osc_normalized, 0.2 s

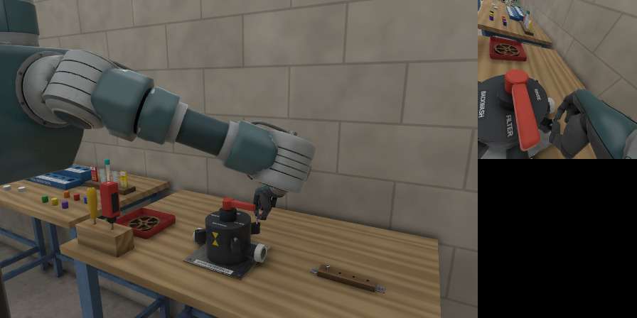R 578 -211 110, -11 19 -98, 71 70 5, 0, tips 18 34 107, 19 54 109, 7 44 67, -10 41 59, -22 41 54. Base. Camera -272 -641 538, 84 49 -24, 50 -86 -1

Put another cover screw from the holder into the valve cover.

[0.005, 0.000, -0.012, 0.000, 0.000, 0.000, 0.99, 0.000, 0.000, 0.000, 0.000, 0.000, 0.000, 0.000, 0.000, 0.000, 0.000, 0.000, 0.000, 0.000, 0.000, 0.000, 0.000, 0.000, 0.000]
